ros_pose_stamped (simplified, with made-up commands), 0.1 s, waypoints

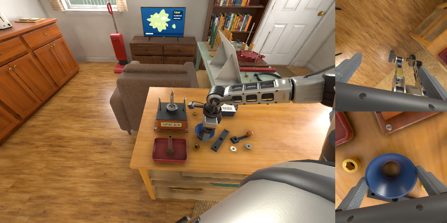R 358 -357 47, 0 0 -100, 79 -61 0, 93. L 417 288 426, 0 0 -100, 0 -100 0, 110. Base. Head -27 46. Camera 112 -36 548, 62 -31 -72, -45 -89 0
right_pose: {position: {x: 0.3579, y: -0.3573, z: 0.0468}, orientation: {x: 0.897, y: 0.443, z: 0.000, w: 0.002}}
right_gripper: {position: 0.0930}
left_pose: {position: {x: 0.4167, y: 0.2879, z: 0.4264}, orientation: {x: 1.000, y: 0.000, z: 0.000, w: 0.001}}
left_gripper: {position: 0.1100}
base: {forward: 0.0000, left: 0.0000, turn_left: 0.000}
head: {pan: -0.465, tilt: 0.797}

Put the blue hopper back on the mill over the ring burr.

right_pose: {position: {x: 0.3579, y: -0.3573, z: 0.0703}, orientation: {x: 0.900, y: 0.436, z: 0.003, w: 0.000}}
right_gripper: {position: 0.0850}
left_pose: {position: {x: 0.4174, y: 0.2881, z: 0.4266}, orientation: {x: 1.000, y: 0.000, z: 0.000, w: 0.001}}
base: {forward: 0.0001, left: 0.0000, turn_left: 0.000}
head: {pan: -0.461, tilt: 0.796}
